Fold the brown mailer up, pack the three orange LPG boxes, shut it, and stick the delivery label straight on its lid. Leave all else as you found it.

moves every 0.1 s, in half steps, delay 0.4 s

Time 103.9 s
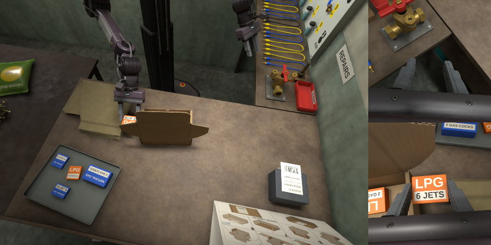C561 R457685353494575434400500510055e411636463 L587670438540579453424500435044e573636553

R586500493500494500500
R560498496500496500500
R532498500
hold
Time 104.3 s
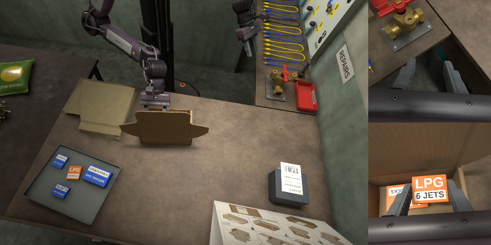C561 R482686350497575434400500504055e415641441 L587670437540579453424500435044e573636553

hold
hold
R500524502
R500550500
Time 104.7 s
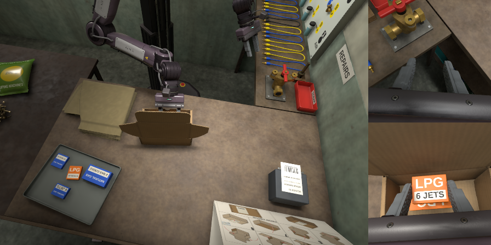C561 R491686349498575434400500502055e420642434 L587670438540579453424500435044e573635553

R500560500
R500560502
R500548502
R498530502500500498511
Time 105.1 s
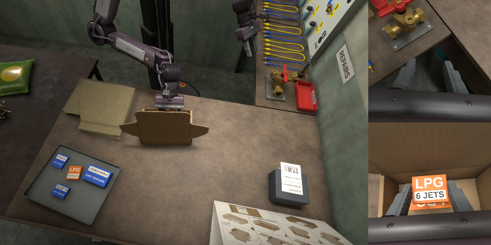C561 R491692349498575434400500502055e422643436 L587670438540579453424500435044e573635553

R498514502
R499506504
R500500502
hold
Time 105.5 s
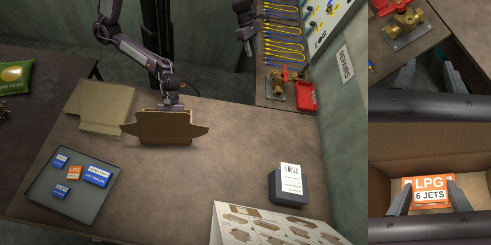C561 R491703349499575434400500502055e425645439 L587670438540579453424500435044e573635553

hold
hold
hold
hold
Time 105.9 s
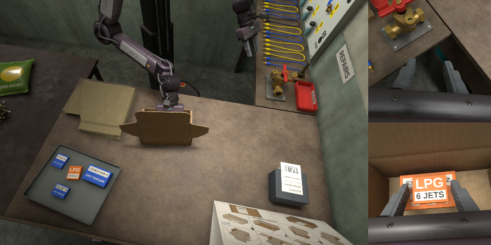C561 R491704349499575434400501502066e425645439 L587670438540579453424500435044e573635553

R498472502
R496442503
R488418502
R474410503502500502500
R439440510506500501500
R401478513510500499497
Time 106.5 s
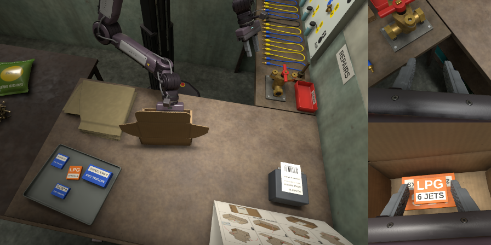C561 R491696349499575434400501502066e423644439 L587670438540579453424500435044e573635553

R381496516510500499500
R377498516510502501496
R376500510510502501500
R377502502510500501500
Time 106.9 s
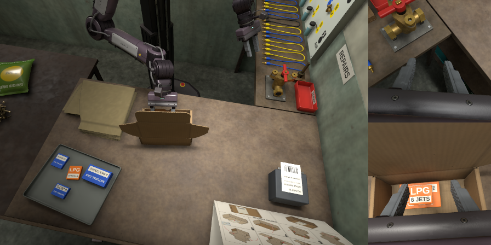C561 R475685351499579439400501502066e418642450 L587670437540579453424500435044e573635553

R381508485512500500500
R387514469514500500500e582530433
R395520451514500500500e541524398
R401522436514502500500e507514384
